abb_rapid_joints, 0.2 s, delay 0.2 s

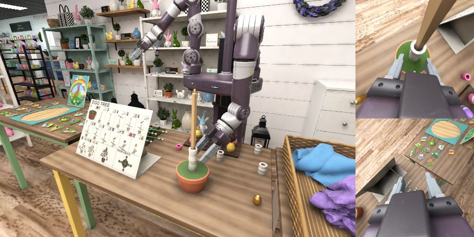R joints 49 -8 4 140 -85 -18 68, 355 -416 1224, 68 -31 -66, -41 -91 0, 56. L joints 25 52 24 107 -47 -46 -2, 482 253 892, 63 -29 -72, -41 -91 1, 56. Torso joints 802. Base. Camera 934 618 1269, -63 -68 -36, -73 68 -1
T_ROB_R: MoveAbsJ [48.6,-8.1,3.6,140.4,-85.0,-18.2,67.6], vmax, fine, tool0;
T_ROB_R: g_MoveTo 56.1;
T_ROB_L: MoveAbsJ [24.6,52.4,23.7,107.0,-47.1,-45.7,-2.3], vmax, fine, tool0;
T_ROB_L: g_MoveTo 56.0;
Set_torso [802.0];
Set_base [0.0,0.0,0.0];

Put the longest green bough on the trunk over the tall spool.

T_ROB_R: MoveAbsJ [48.6,-8.0,3.6,140.4,-85.0,-18.2,67.6], vmax, fine, tool0;
T_ROB_L: MoveAbsJ [25.6,46.6,27.4,114.5,-47.5,-48.6,-8.4], vmax, fine, tool0;
T_ROB_L: g_MoveTo 53.0;
Set_base [0.1,0.1,0.0];
